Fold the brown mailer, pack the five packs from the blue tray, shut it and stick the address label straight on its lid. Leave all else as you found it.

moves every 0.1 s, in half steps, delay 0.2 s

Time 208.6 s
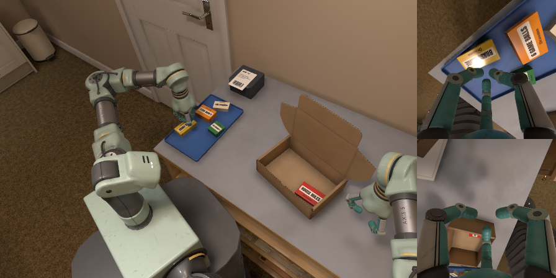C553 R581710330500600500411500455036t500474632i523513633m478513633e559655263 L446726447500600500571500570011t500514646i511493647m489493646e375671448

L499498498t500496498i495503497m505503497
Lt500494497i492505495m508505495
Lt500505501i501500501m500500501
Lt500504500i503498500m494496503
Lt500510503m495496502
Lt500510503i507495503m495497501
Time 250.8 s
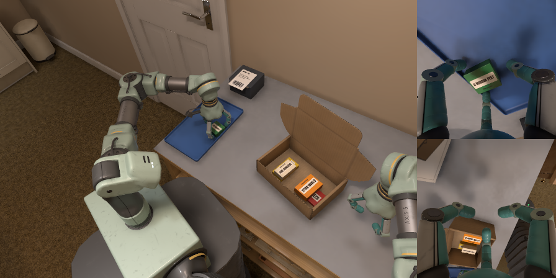C553 R583710329500600499411500454044t500470632i526515633m474515633e559655263 L471738444500600500431500572076t500545647i540477647m460477646e402680453

Lt500488500i489506500m510506500
Lt500488500i500499500m499499500
Lt500488500
Lt500499499i493503498m507502498
Lt500498498i486508496m515508496
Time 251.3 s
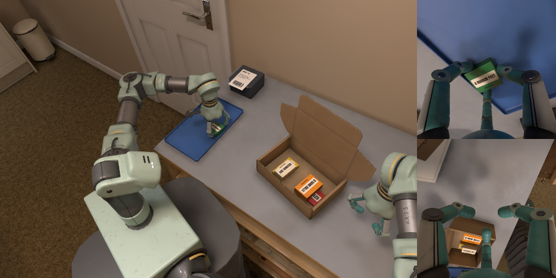C553 R583710329500600500411500454044t500470632i526515633m474515633e559655263 L471738444500600500431500572054t500528647i533481648m466482647e402680453

Lt500496497i480512494m520511494
Lt500492497i480509494
Lt500492497i481506495m519506495
Lm518505495
Li482505495
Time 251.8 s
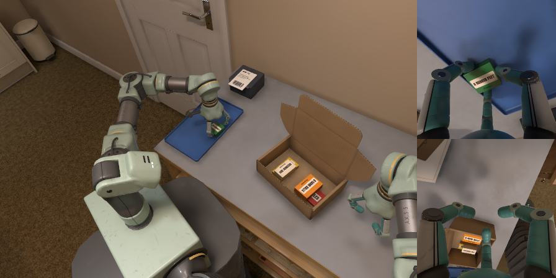C553 R583710329500600499411500454044t500470632i526515633m474515633e559655263 L471738444500600500431500572049t500526646i532485647m468485646e402680453

hold
Li481505494
hold
hold
hold
hold
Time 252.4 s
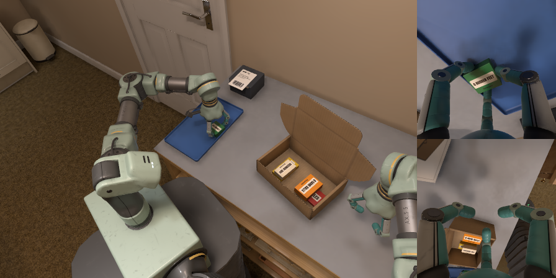C553 R583710329500600499411500454044t500470632i526515633m474515633e559655263 L471738444500600500431500572049t500526646i532484647m468484647e402680453

L499492498i481504494m519504495
L499480498
L499456498
L499424498
L499418498
L499440498
hold
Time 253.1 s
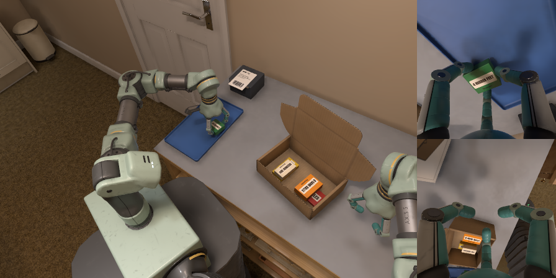C553 R583710329500600499411500454044t500470632i526515633m474515633e559655263 L471731444500600500431500572049t500525645i532483647m468483647e402676453

hold
hold
Lt500495498
L505492493
L533468467
L565444438500502500500i480504494m520504494
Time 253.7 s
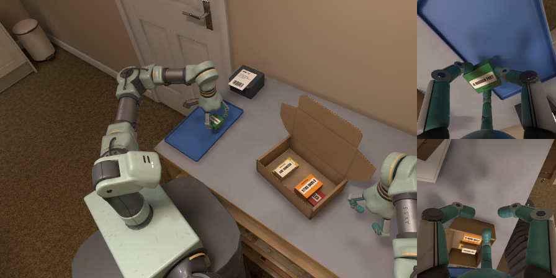C553 R583710329500600499411500454044t500470632i526515633m474515633e559655263 L472725444500600500431500572049t500525645i532483647m468483647e402674453

L595440408
L611452392500504500500
L620470385500504500500t500496498
L623482382500504500500
L623490382499504498500
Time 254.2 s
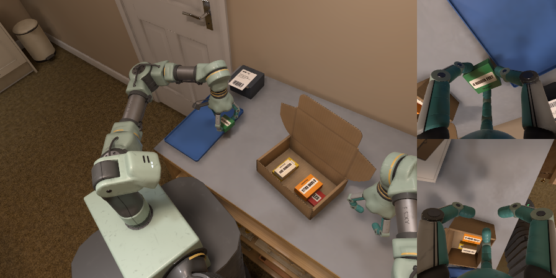C553 R583710329500600499411500454044t500470632i526515633m474515633e559655263 L487717430499600500432500573049t500525645i531483647m468483647e424670451

L623492382499504498500t500496499
L622494380499504498500i480504494m520504494
L622494380502504499500
L620494382502504499500
L621494383500504497500t500497499
